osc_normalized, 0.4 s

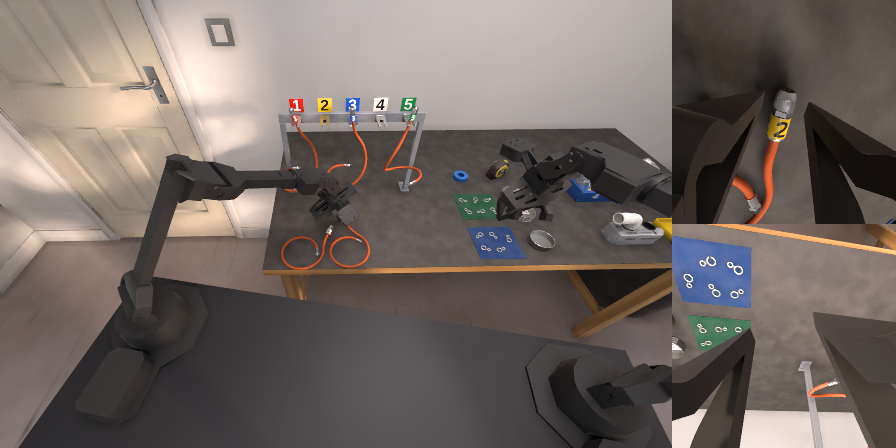R 370 -302 1036, 26 12 -96, -55 83 -4, 40. L 489 104 830, 26 -19 -95, 63 -71 32, 28. Camera -130 13 1504, 65 11 -75, 16 -99 0

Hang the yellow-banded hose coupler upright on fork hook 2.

[0.000, 0.000, 0.000, 0.000, 0.000, 0.000, -0.19, 0.018, -0.015, -0.062, 0.001, -0.001, 0.005, 0.16]
